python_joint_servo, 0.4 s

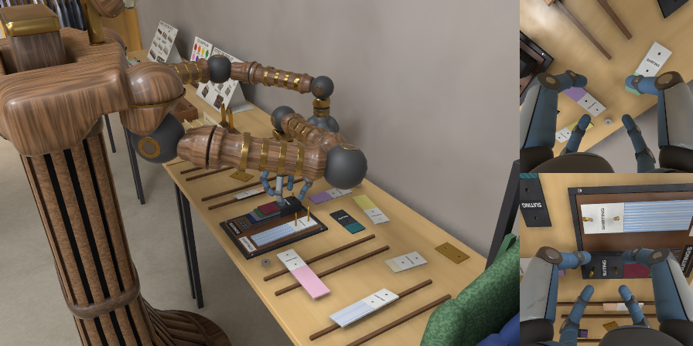R joints 40 81 -100 122 76 -87 -48, 540 -95 85, 1 -1 -100, -66 75 -1, 82, tips 0 -52 178, 51 0 178, -1 50 178, -51 1 178. L joints 18 84 -92 78 84 -86 -33, 764 8 115, 0 0 -100, 4 100 0, 100, tips 0 60 178, 60 0 179, 0 -60 179, -60 0 179. Torso joints 345. Base. Camera -183 -1224 928, 42 76 -49, 86 -50 -4
right.servo_j([0.702, 1.414, -1.745, 2.134, 1.331, -1.520, -0.834])
right.gripper.move(0.082)
right.move_thumb(0.000, -0.052, 0.178)
right.move_index(0.051, 0.000, 0.178)
right.move_middle(-0.001, 0.050, 0.178)
right.move_ring(-0.051, 0.001, 0.178)
left.servo_j([0.322, 1.463, -1.614, 1.361, 1.469, -1.507, -0.570])
left.gripper.move(0.100)
left.move_thumb(0.000, 0.060, 0.178)
left.move_index(0.060, 0.000, 0.179)
left.move_middle(0.000, -0.060, 0.179)
left.move_ring(-0.060, 0.000, 0.179)
torso.move(0.345)
base.move(0.000, 0.000, 0.000)

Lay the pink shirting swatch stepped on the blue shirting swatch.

right.servo_j([0.881, 1.416, -1.721, 2.275, 1.351, -1.568, -0.462])
right.gripper.move(0.093)
right.move_thumb(0.000, -0.056, 0.179)
right.move_index(0.056, 0.000, 0.178)
right.move_middle(0.000, 0.056, 0.179)
right.move_ring(-0.056, 0.000, 0.178)
left.move_thumb(0.000, 0.059, 0.178)
left.move_middle(0.000, -0.060, 0.178)
left.move_ring(-0.061, 0.000, 0.179)
